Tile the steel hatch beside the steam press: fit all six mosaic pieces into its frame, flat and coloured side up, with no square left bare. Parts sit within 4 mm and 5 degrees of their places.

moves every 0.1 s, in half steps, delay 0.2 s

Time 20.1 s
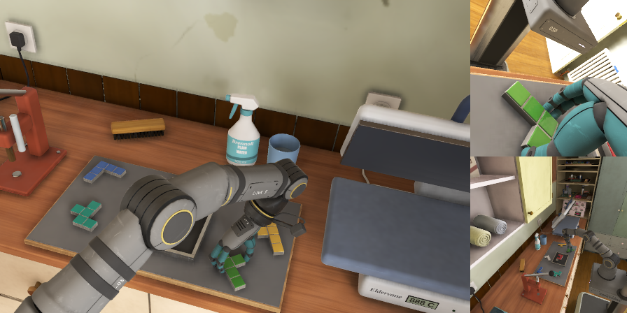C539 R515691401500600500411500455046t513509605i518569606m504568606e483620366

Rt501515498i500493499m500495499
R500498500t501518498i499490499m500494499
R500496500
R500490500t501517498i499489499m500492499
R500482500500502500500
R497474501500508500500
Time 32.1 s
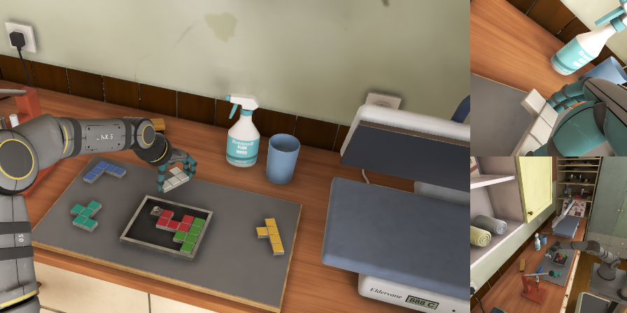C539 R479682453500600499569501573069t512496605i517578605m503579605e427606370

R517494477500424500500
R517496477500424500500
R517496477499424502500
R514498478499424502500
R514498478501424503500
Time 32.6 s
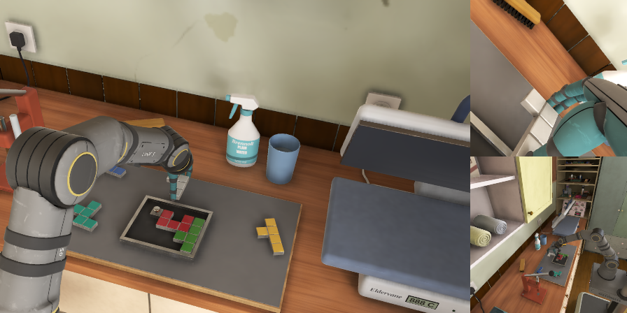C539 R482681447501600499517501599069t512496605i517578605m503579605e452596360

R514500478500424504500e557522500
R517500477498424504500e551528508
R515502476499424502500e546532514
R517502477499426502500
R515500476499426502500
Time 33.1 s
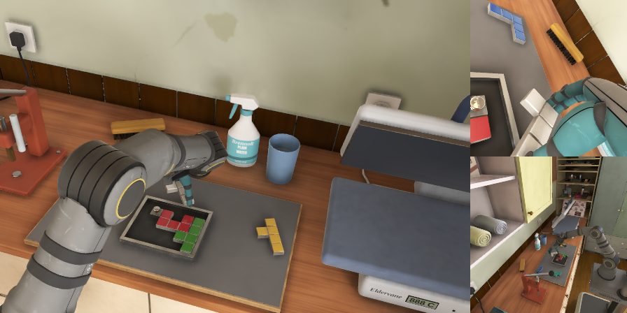C539 R486681442500600498452501588069t512496605i517578605m503579605e470600357

R515500476499426502500
R515500476499426502500t502515502
R514502478499432502500
R513504482499440502500
R508508486499456502500
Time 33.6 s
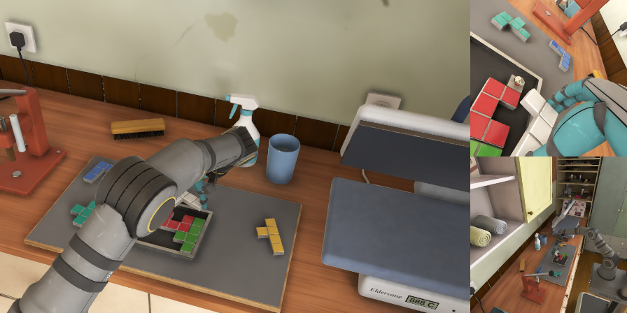C539 R489681436500600498412501547070t513496605i517578605m503579605e478610362

R504512491499470502500
R502514495499484502500t499515502
R501514498498492499500
hold
hold
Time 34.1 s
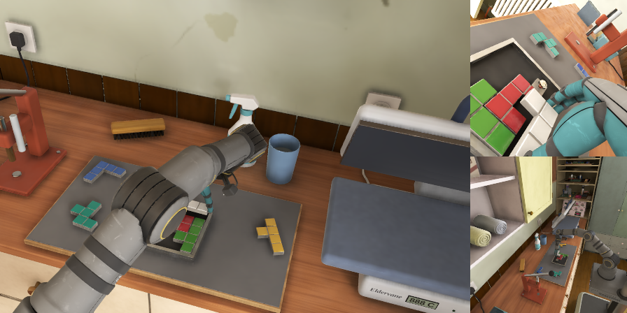C539 R491683434499600498403500525070t513496605i517578605m503579605e480616366

hold
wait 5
R498500499503500499500
R494502499505502498500
R494504499507502499500
R496506500
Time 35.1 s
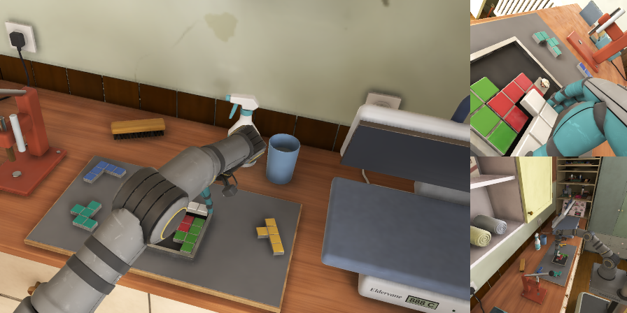C539 R490684434500600498403501524070t512496605i517578605m503579605e480617366

R500510500
R500512500
R500512500
R500512500
hold
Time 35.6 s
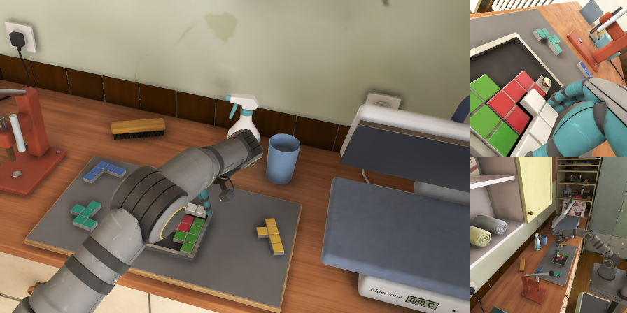C539 R490686434501600501403500525070t512496605i517578605m503579605e480616365

R500504500
hold
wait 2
R500498500
R500494500498498504500
R497494503497496507500
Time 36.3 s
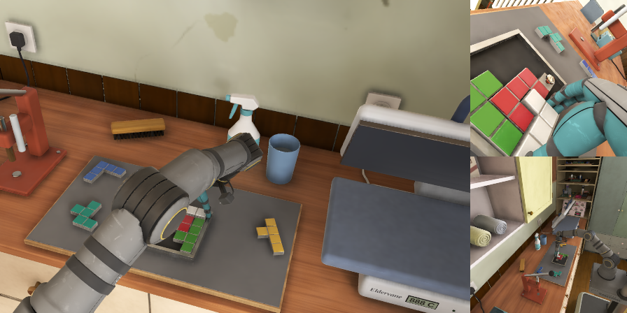C539 R490688434501600501403500525070t512496605i517578605m503579605e480616365

R496496505497494512500
R496500505498494510500
R497502503
R495504502
R497504503499500502500
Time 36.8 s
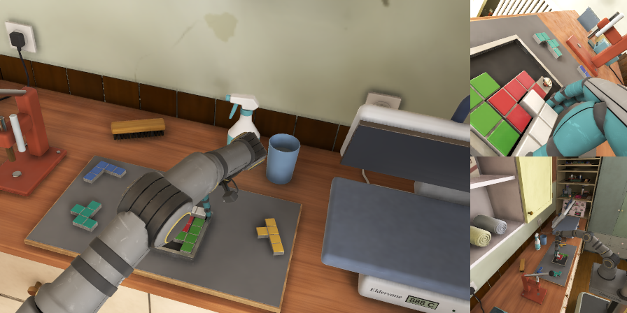C539 R489687435495600499403495522070t512494605i518577605m503577605e481620367

Rt501517503i500491501m500498500
hold
hold
R499500502500500500500
hold
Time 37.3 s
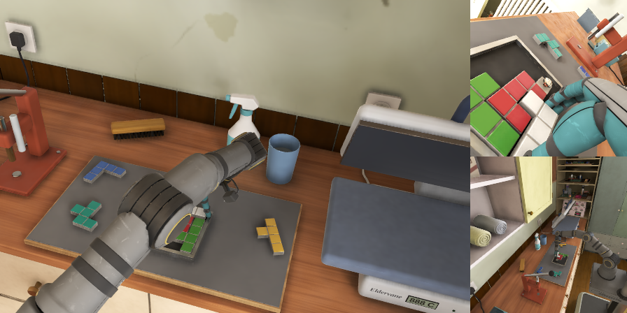C539 R489687435494600498403495522070t514493604i518576606m503577605e481621368

R497500501
R497500501t499518503
hold
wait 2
R497498503498500504500
R494496504496498505500
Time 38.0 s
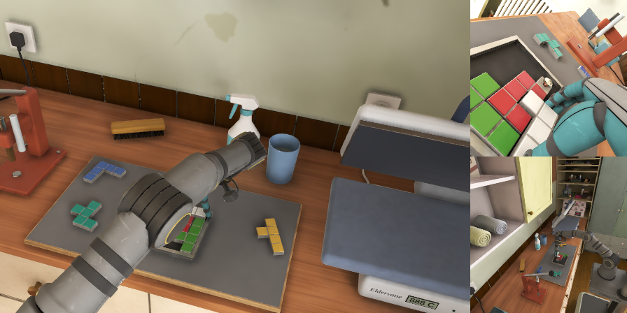C539 R489687435495600498402495522070t514494605i518576606m503577605e481621367

R492498507490496507500t498517503
R491500509485494509500
R490504508488496508500
R491506505i500494500m500499500
R492506503t497519503m500498500
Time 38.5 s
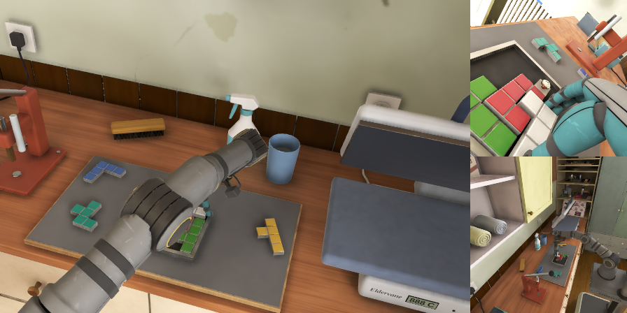C539 R489687436491599491402493520071t514492604i518575606m503576605e481628371

hold
R499498502500500500500i499495500m500499500
R499498502t496520503
hold
Ri500492500m500496499
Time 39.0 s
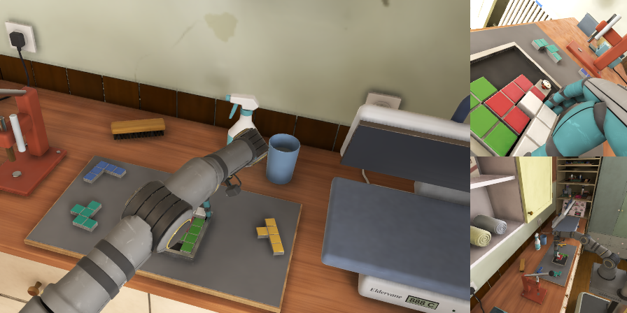C539 R489687435491599490402493520070t514493604i518576606m503576605e481628372

Ri500490500
hold
R500498500503500499500
R503494499503502497500
R503492497508504493500
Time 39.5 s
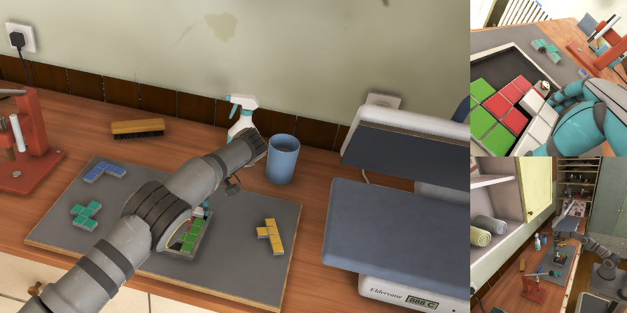C539 R488687436491599490402493520070t513495605i518577605m503578605e481628372

R507492494512506488500
R506498492512506488500
R504504495t502516502m501494500
R501510498502502496500
R502510501
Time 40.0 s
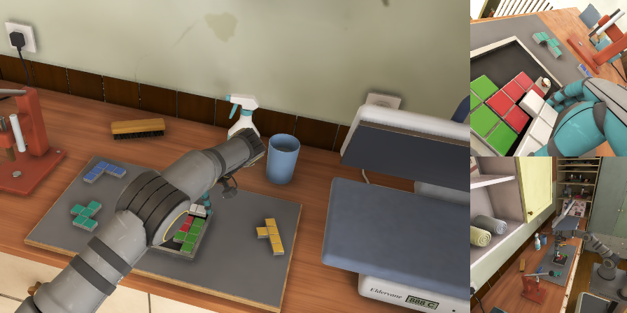C539 R490686435498600497403499523070t510496605i518577605m503578605e481620368

R500508500
R500504500
hold
hold
Rt500508501i499495500m500497500
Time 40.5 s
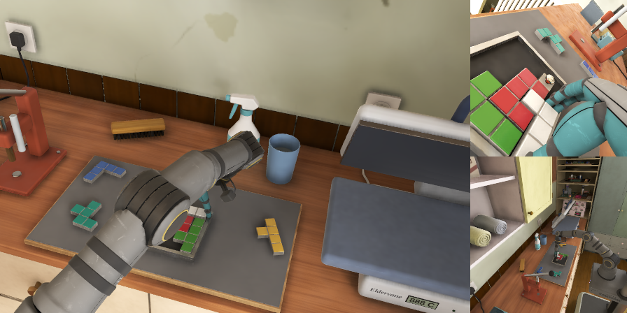C539 R490688435499600497403500524069t512496605i518578605m504578605e480619367

Rt499500500i500499500m500499500
Rt500499500i500501500m500501500
Rt500499500i500502500m500502500
R502494501t500499500i500502500m500503500
R500486500500502500500t500498499i500503500m500503500
R491474505500508500500t500497499i500509499m500509500
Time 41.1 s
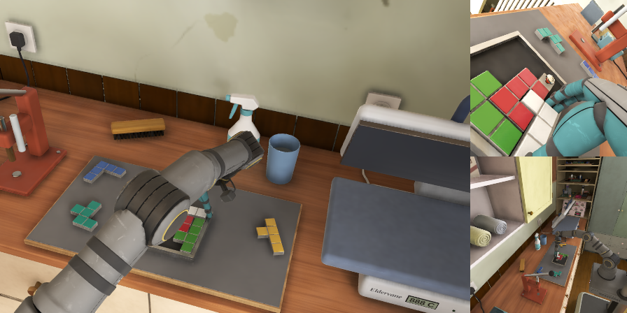C539 R490688435499600497403500524073t513493604i518579605m504580605e480619367

R478468510500518500500
R460472521500532500500
R443478529501546498500t500499500
R425486539501560498500t500499500i499500500
R417490543501570498500
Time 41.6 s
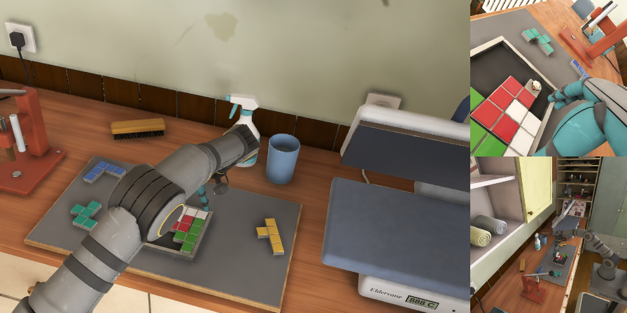C539 R486683437499600497406500534080t513491604i518589604m504589605e478614365

R410494547501574498500
R410496547503576499500
R409498546503576499500
R410500547503576499500
R409500546501576498500
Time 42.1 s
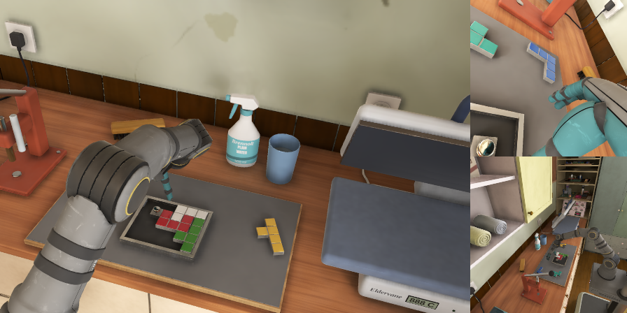C539 R467681447500600498436501577080t512490603i518589604m504589605e466602361

R410500549500576500500
R408498548500574500500
R410498549503574499500
R416500545503568497500
R426504541503560497500
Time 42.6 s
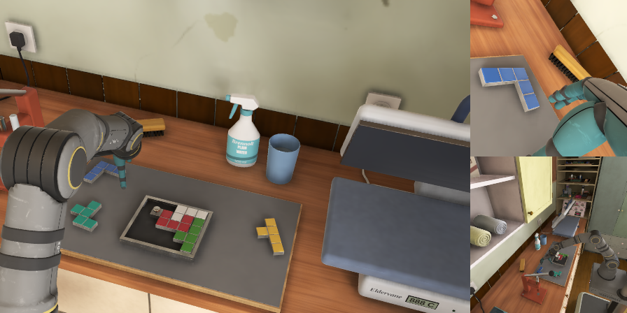C539 R447682458499600498492502600080t512490603i517589604m504589605e445598364

R444510532503546497500
R462516520502532496500
R482514511501518498500
hold
R502502501
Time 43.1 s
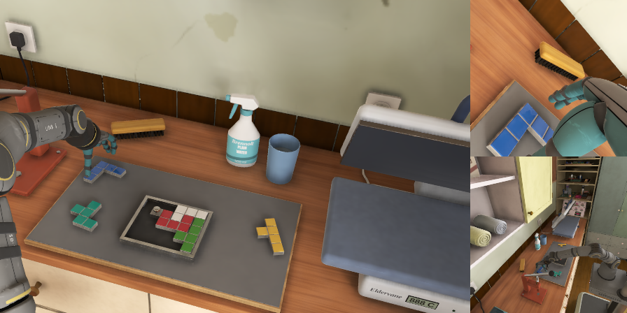C539 R431683466500600500534500594080t512490603i517589604m504589605e419608368

hold
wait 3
R504500500
hold
hold
hold
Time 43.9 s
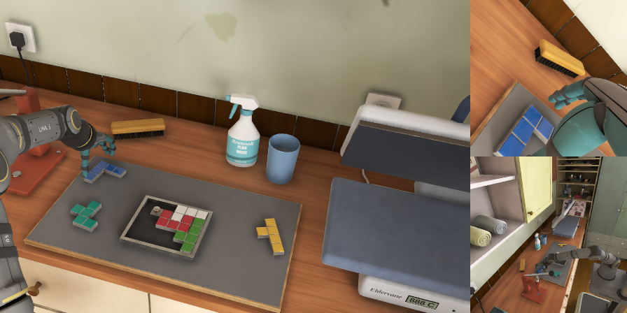C539 R430684467500600500537500593080t512490603i517589604m504589605e417609368

R503510499
R503520499
R503528499
R502528501
R503524499
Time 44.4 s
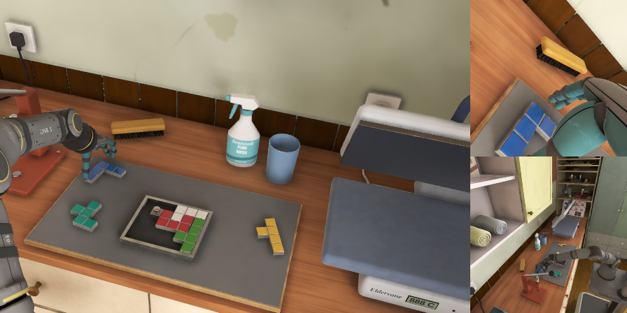C539 R430687467500600500538500593080t512490603i517589604m504589605e417610369

R502516501
R503508499
hold
R503500499500502500500
hold
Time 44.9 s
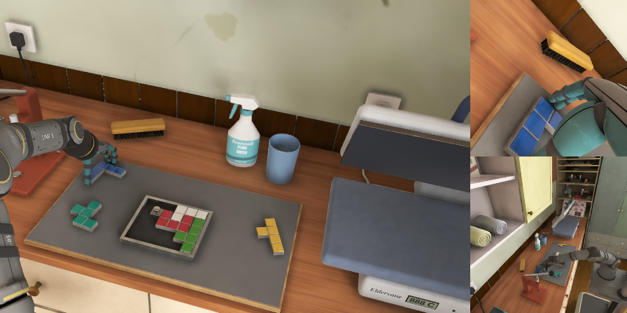C539 R430691467500600500538500593080t512490603i517589604m504589605e417612370

hold
Rt500502501i500495501m500496500
Rt500504501i500492501m500494500
Rt500504501i500493501m500494500
Rt500505501i500495500m500494500
Ri500495500m500494500
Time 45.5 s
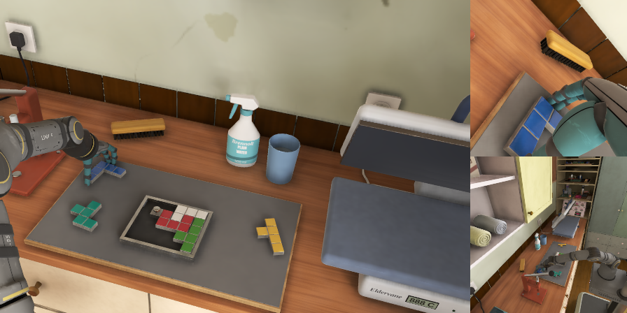C539 R430691467500600500538500592079t512492604i517582605m504585605e417612370

Rt500503500m500494500
Rt500498500i500501500m500494500
Rt500502500i500498500m500499500
Rt500510502i500493501m500498500
Rt500517503i500489501m500497500
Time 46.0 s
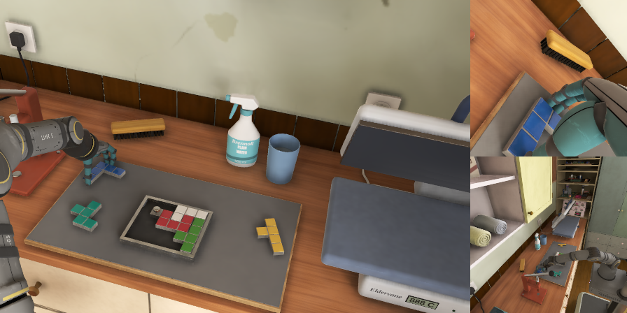C539 R430691467500600500538500592073t513493604i517579605m504578605e417612370

R500492500t500517503i500489501m500495500
R503486499t500517502i500488500m500493500
R511474490500498500500
R525466478
R546460462500496500500
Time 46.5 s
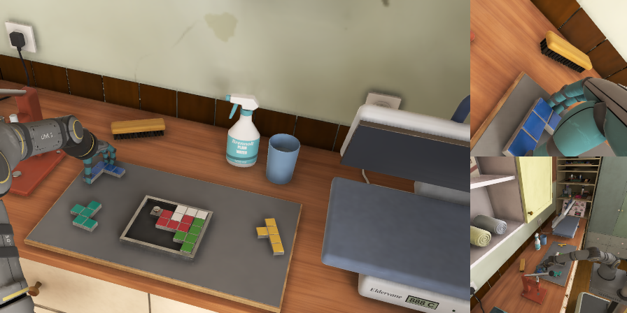C539 R430690467500600500538500592070t512496605i518578606m504578605e417612370

R563462448500494500500
R582468432500490500500
R591476421498490499500
R598486415498490499500
R597494417498490499500
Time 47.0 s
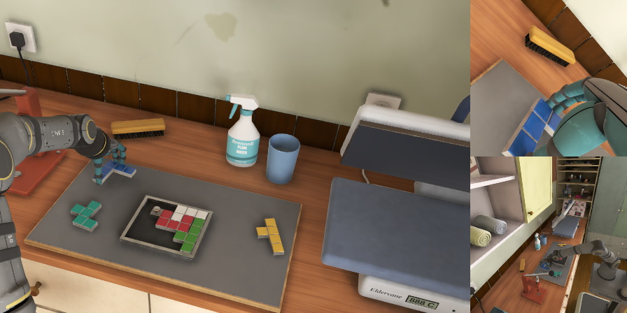C539 R441683458500600500534500594069t512495605i518577605m504578605e424600363

R589500424499490497500
R579502433499492497500
R561506449
R543510464498496499500
R524514482
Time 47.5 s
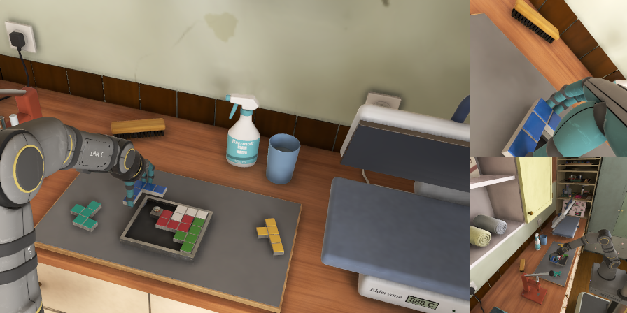C539 R461681439501600500527500596069t512495605i518577605m504578605e440590351

R510514493
hold
R500504500
hold
Rt502517502
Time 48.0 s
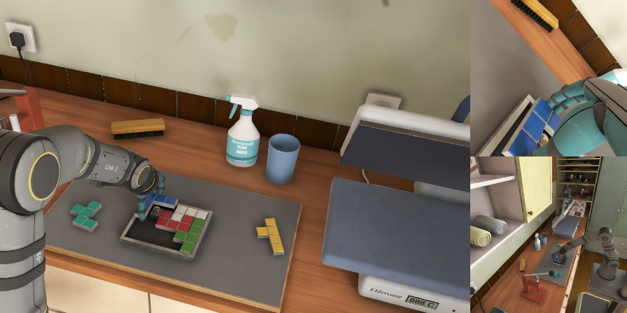C539 R467684434502600499525500597069t512495605i518577605m504578605e444589349

hold
hold
hold
R499498502
hold
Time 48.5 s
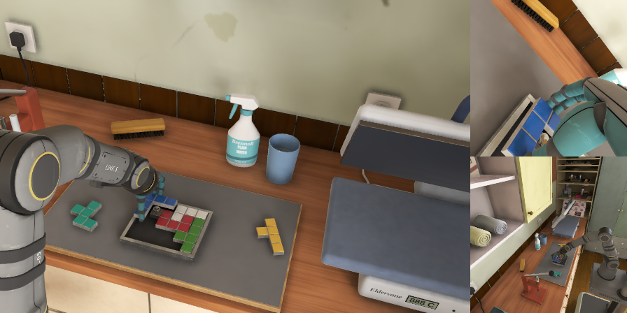C539 R467684434502600499525500597069t514495605i518577605m504577605e444589349

Rt499517502m500495500
hold
hold
R502502501502500501500
R503504503501498503500
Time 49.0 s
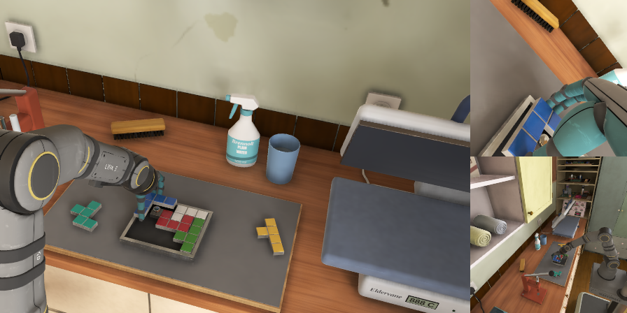C539 R467684434502600499525500597069t513495605i518577605m504578605e444589349

R505506504501498503500
R503508503
R502510501
R500512500
R502510501
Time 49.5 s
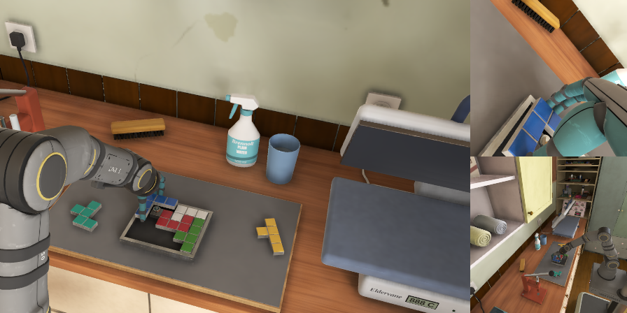C539 R467686435501600500524500597069t512495605i518577605m504578605e446590350

R502510501
R502508501
R500506500
hold
hold
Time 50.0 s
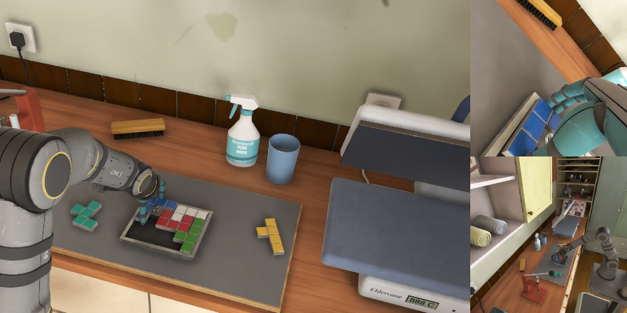C539 R467688435501600500524500597069t512495605i518577605m504578605e447590352

Rt500508501i500494500m500497500
R500502500500500500500t500499500i500499500m500499500
Ri500501500m500501500
R500500500t500499500i500502500m500502500
R502494501i500503500m500503500
R500486500t500499499i500503500m500504500
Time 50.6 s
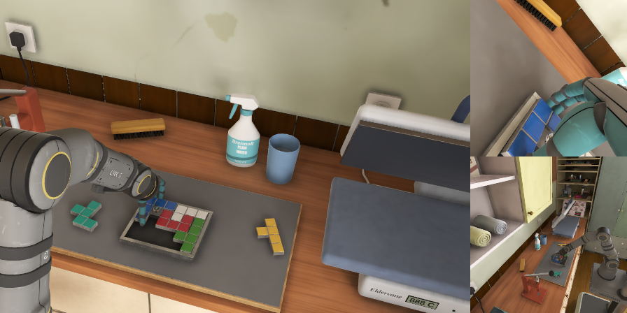C539 R467688435501600501524499597073t512492604i518578605m504578605e447590352

R489474500t500498499i500508500m500511500
R471468496500502500500t500497499i500508499m500509500
R445472495499506502500i500506499
R423480491499510502500
R401488490499512502500
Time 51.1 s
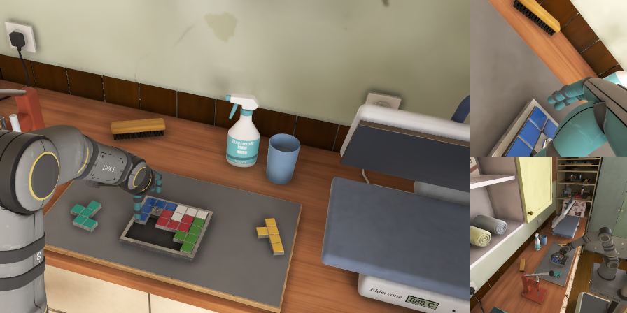C539 R462683434501600500526499597080t512490603i518588604m504589605e441589348

R389490489500512500500
R389498489500512500500
R399504489500512500500
R423514491
R447518496499506502500
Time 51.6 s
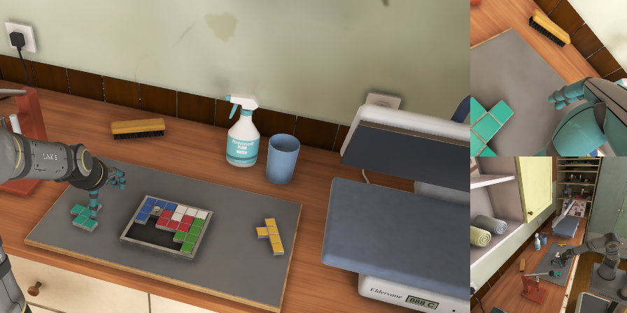C539 R441682432500600500534500594080t512490603i518589604m504589605e427589344

R473516497
R489508500
hold
hold
R502510501
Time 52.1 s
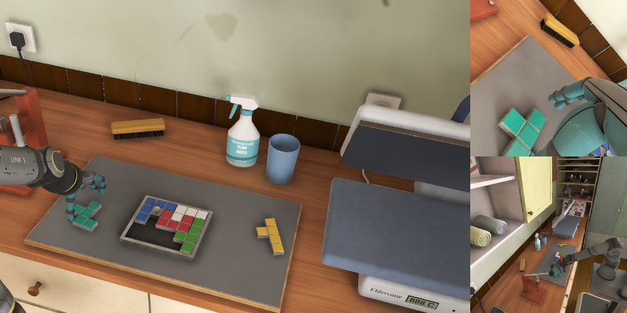C539 R431684431500600500538501593080t512490603i518589604m504589605e417592343

R502522501
R503530499
R502530501
R502524501
R502516501
hold
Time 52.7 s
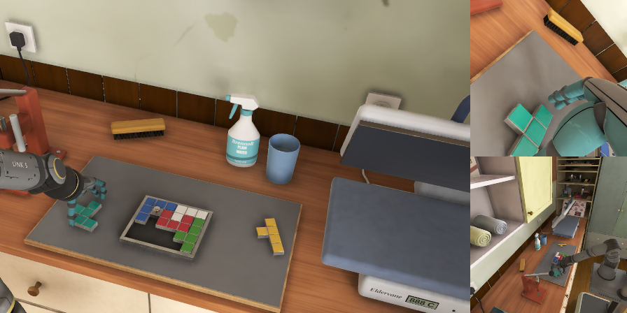C539 R431689431499600499537501593080t512490603i518589604m504589605e416594345

hold
R502500501
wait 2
Rt500510501i500495501m500495500
hold
Ri500495501m500494500
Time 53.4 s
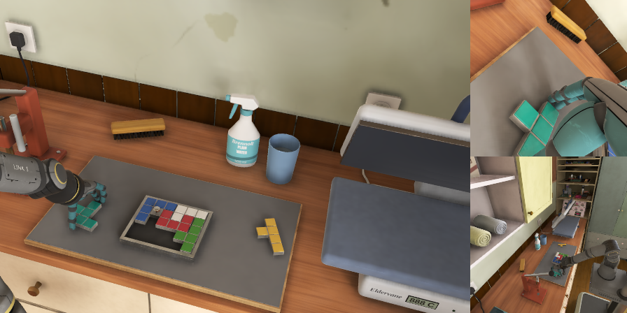C539 R431691432499600500537501593080t512490603i518589604m504589605e415594347

Rt500503500i500495500m500495500
Rt500499500i500497500m500494500
Rt500502500i500501500m500499500
Rt500510501i500498501m500499500
Rt500518501i500492502m500497501
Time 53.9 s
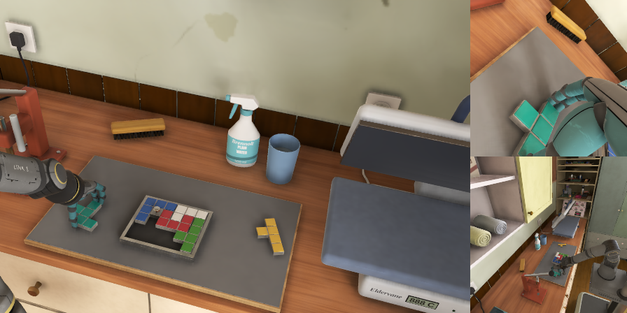C539 R431691432499600500537501593072t513497604i518582605m504581605e415594347

Rt501520500i499488501m500494500
R502498501m500493500
R502492501
R503484499i500489502
R510474498502508501500
R518468495500518500500
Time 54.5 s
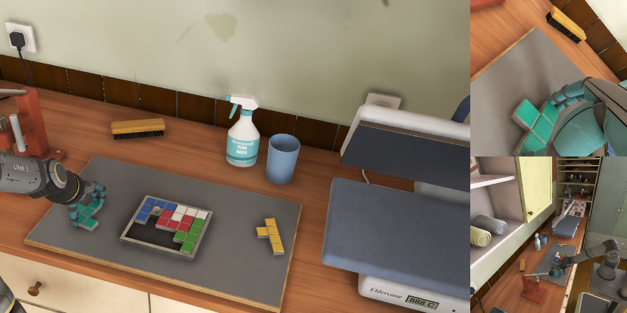C539 R431691432499600500537501593069t513501604i517582605m504583605e415594346

R530464492500532500500
R540462490500546500500
R552468486500558500500
R561476486500568500500
R567486484500572500500
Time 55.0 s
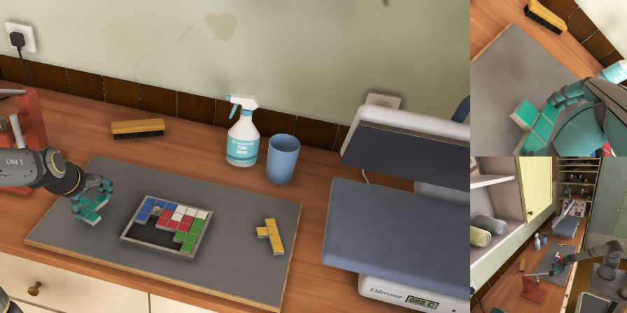C539 R436684430499600500553500585069t513501604i518583606m504583605e412594342

R567494484498574499500
R565498483498574499500
R565500483498574499500
R566500481500572500500
R566500481500572500500
